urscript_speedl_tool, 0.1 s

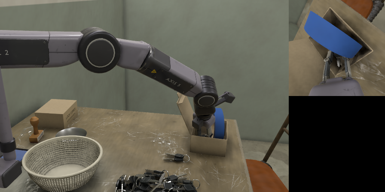R 175 398 744, 14 86 49, 71 25 -66, 24. Camera 437, 0 35 94, 100 0 0

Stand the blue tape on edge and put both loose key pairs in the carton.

speedl(in_tool([0.000, 0.000, 0.000, 0.00, 0.00, 0.00]), a=5)
rq_move(147)
